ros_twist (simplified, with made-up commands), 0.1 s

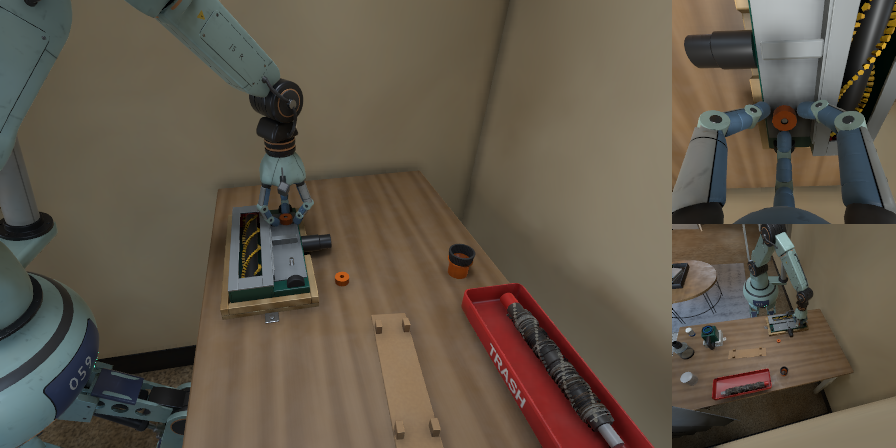R 373 277 57, -1 0 -100, -91 41 1, 36, tips 0 -26 147, 22 13 147, -22 13 146. Base. Camera 455 -423 517, 3 82 -57, 100 -4 -1

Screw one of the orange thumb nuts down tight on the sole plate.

twist: {linear: {x: 0.000, y: 0.000, z: 0.000}, angular: {x: 0.01, y: 0.03, z: 1.68}}
gripper: {position: 0.036}
thumb: {thumb_x: 0.000, thumb_y: 0.000, thumb_z: 0.000}
index: {index_x: 0.000, index_y: 0.000, index_z: 0.000}
middle: {middle_x: 0.000, middle_y: 0.000, middle_z: 0.000}
cmd_vel: {linear: {x: 0.000, y: 0.000}, angular: {z: 0.00}}
